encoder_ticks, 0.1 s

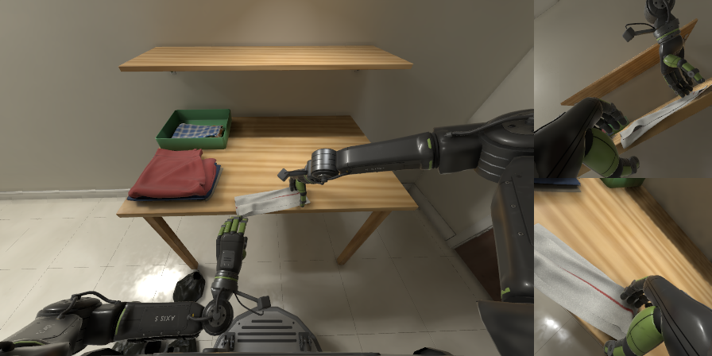R joints 104 32 -124 104 -115 48 -109, 502 -111 33, -15 -3 -99, 96 23 -15, 68, tips 15 5 125, 21 88 126, 4 88 126, -13 88 121, -28 91 109. L joints 21 38 -89 121 -74 -82 102, 376 71 12, 84 -13 -53, -54 -2 -84, 52, tips 15 -13 124, 21 -80 125, 4 -80 126, -13 -81 122, -28 -83 110. Torso joints 324. Base. Head 0 46. Camera 102 0 534, 70 0 -72, 0 -100 0
3232,2413,635,3231,745,2591,811,68,15,5,125,21,88,126,4,88,126,-13,88,121,-28,91,109,2289,2478,1031,3423,1203,1112,3208,52,15,-13,124,21,-80,125,4,-80,126,-13,-81,122,-28,-83,110,324,0,0,2048,2047,2570

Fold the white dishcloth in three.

3229,2412,634,3230,741,2589,813,68,15,5,125,21,88,126,4,88,126,-13,88,121,-28,91,109,2289,2478,1032,3423,1204,1112,3208,52,15,-13,124,21,-80,125,4,-81,126,-13,-81,122,-27,-83,110,324,0,0,2048,2047,2570
